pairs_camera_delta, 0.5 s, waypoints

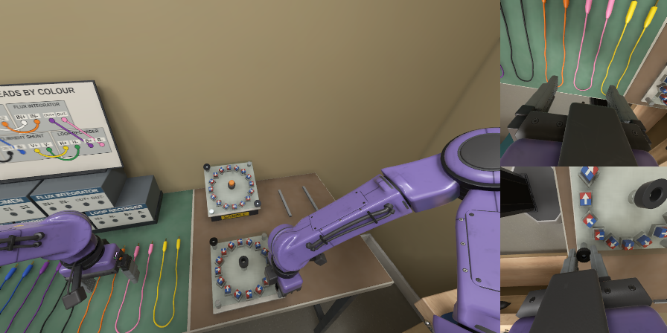R 84 335 546, 0 79 62, -33 -58 74, 26. L -347 288 493, 0 78 62, 98 -12 16, 94. Base. Camera 653, 0 -79 -62

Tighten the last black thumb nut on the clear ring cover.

R: position x=+0 y=+1 z=-1 rotation rx=-0.4 ry=+55.4 rz=+43.5 grip=-26 | L: position x=+0 y=+0 z=+0 | base forward=+0 left=+0 turn_left=+0.0
